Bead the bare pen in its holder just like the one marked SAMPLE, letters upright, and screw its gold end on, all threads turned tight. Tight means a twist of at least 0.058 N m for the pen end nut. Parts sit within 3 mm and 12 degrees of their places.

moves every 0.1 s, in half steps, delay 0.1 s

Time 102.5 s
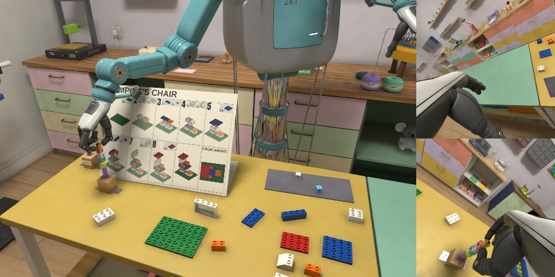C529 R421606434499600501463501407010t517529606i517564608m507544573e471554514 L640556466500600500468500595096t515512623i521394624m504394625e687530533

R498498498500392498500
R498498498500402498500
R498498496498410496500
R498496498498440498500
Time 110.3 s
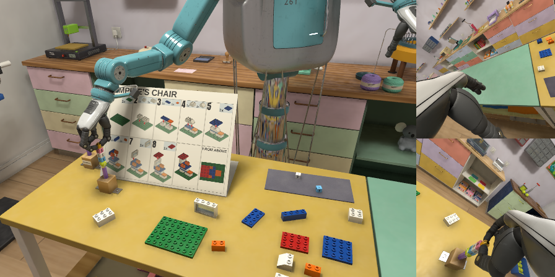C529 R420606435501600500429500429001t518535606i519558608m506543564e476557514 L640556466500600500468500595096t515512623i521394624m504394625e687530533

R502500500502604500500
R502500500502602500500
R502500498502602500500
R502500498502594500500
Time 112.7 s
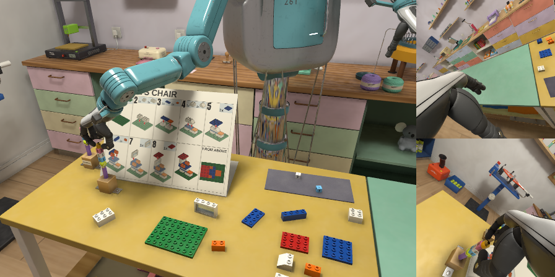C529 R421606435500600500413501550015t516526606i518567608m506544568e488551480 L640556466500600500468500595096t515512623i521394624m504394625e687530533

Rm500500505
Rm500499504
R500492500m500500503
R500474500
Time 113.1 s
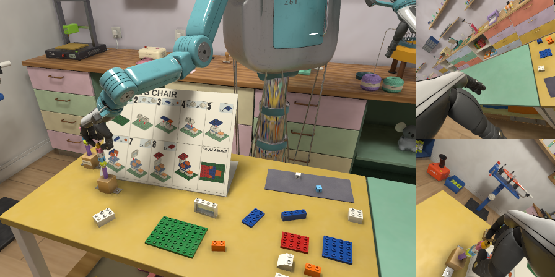C529 R421606435500600500413501550014t517527606i517567608m506543573e488551480 L640556466500600500468500595096t515512623i521394624m504394625e687530533

R504458498
R516450495
R535446488
R555444479
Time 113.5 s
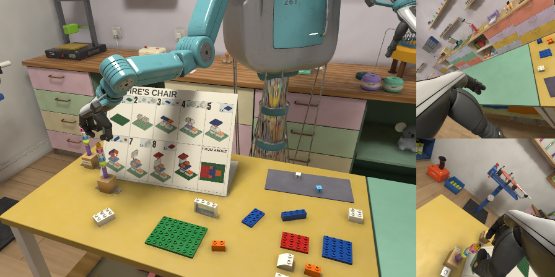C529 R424596434500600499413501550014t517527606i517567608m506544574e491551480 L640556466500600500468500595096t515512623i521394624m504394625e687530533

R568442476
R570446476
R561452480502500500500
R549462483e537494480
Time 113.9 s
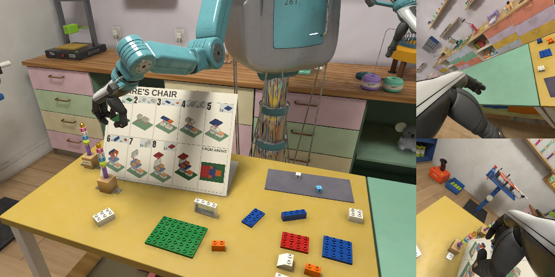C529 R438584429500600499413500550014t517527606i517567608m506544574e499552477 L640556466500600500468500595096t515512623i521394624m504394625e687530533

R535474488e535492480
hold
R504498498
hold
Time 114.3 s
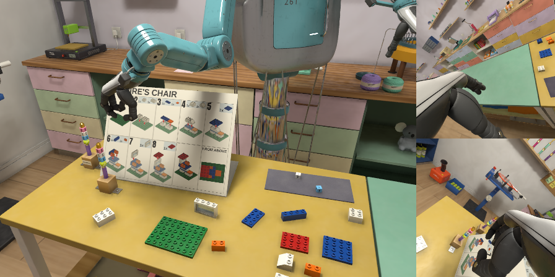C529 R442581428500600500413500550014t517527606i517567608m506544574e504551474 L640556466500600500468500595096t515512623i521394624m504394625e687530533

R500500500
hold
hold
hold
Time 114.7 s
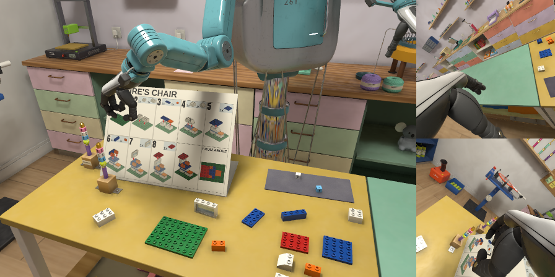C529 R442581428500600500413500550014t517527606i517567608m506544574e504551474 L640556466500600500468500595096t515512623i521394624m504394625e687530533

hold
hold
hold
hold
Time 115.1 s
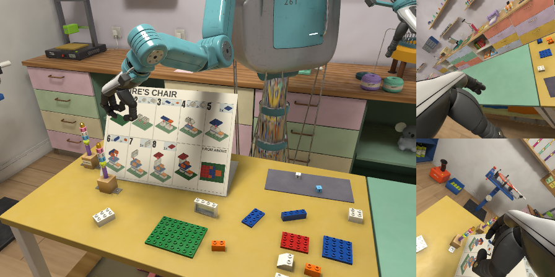C529 R442581428500600500413500550014t517527606i517567608m506544574e504551474 L640556466500600500468500595096t515512623i521394624m504394625e687530533

hold
hold
hold
hold
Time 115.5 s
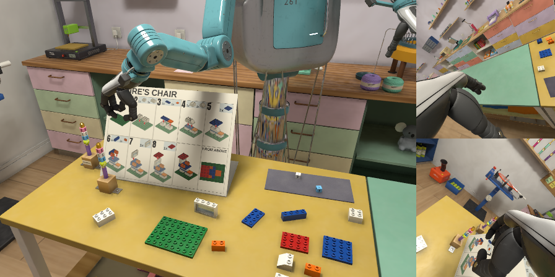C529 R442581428500600500413500550014t517527606i517567608m506544574e504551474 L640556466500600500468500595096t515512623i521394624m504394625e687530533

done
